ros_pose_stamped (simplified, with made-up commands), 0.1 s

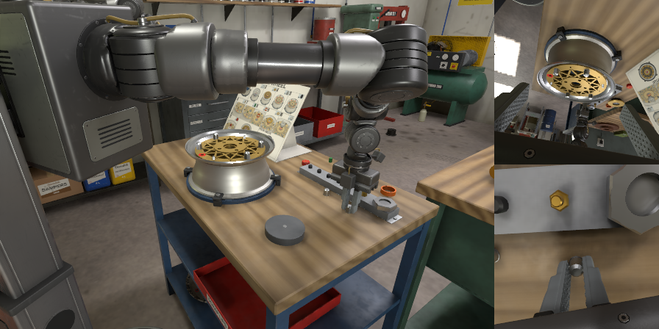R 446 -554 18, 0 0 -100, -34 -94 0, 16. L 535 110 306, -21 -60 -77, 94 -33 0, 110. Base. Camera -295 -621 477, 80 42 -43, 46 -89 -1
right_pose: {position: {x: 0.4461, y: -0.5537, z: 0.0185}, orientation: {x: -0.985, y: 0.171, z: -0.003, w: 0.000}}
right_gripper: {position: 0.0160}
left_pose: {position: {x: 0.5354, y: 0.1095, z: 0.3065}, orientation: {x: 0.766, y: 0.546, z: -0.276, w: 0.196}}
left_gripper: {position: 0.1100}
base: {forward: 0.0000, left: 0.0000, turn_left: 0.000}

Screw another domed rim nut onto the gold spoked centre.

right_pose: {position: {x: 0.4459, y: -0.5533, z: 0.0214}, orientation: {x: -0.986, y: 0.169, z: -0.002, w: 0.000}}
right_gripper: {position: 0.0000}
left_pose: {position: {x: 0.5354, y: 0.1097, z: 0.3065}, orientation: {x: 0.766, y: 0.546, z: -0.276, w: 0.196}}
base: {forward: 0.0001, left: 0.0000, turn_left: 0.000}
